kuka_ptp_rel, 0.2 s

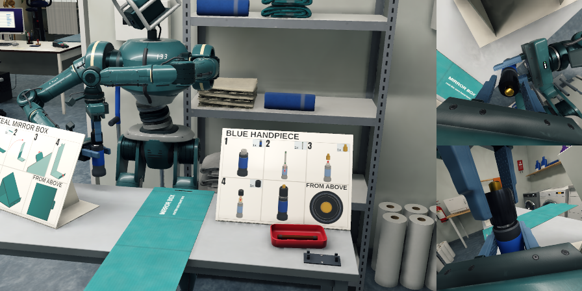R joints 32 58 -68 109 14 21 -143, 433 -83 147, 43 90 0, 90 -43 0, 42. L joints 96 -3 -93 78 -83 88 -158, 424 -101 208, 0 0 -100, -86 -52 0, 53. Torso joints 468. Base. Camera 2029 548 745, -94 -13 -32, -14 99 1

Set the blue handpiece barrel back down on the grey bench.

R: GRIP(31.7)
L: PTP_REL {A1 0.30, A2 0.02, A3 -0.40, A4 0.14, A5 0.47, A6 -0.46, A7 16.43}
